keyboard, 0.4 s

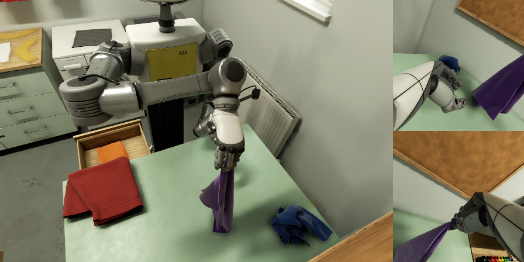R 104 487 312, -6 98 -21, 7 -20 -98, 0, tips 18 46 135, 26 55 136, 8 55 137, -11 52 131. L 154 826 509, -26 38 -89, -96 0 28, 30, tips 15 -28 134, 24 -74 135, 7 -74 136, -11 -75 131. Base. Camera 1748, 3 75 66, 100 -5 0

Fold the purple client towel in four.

R> f1 e2 L> a4 s1 q1
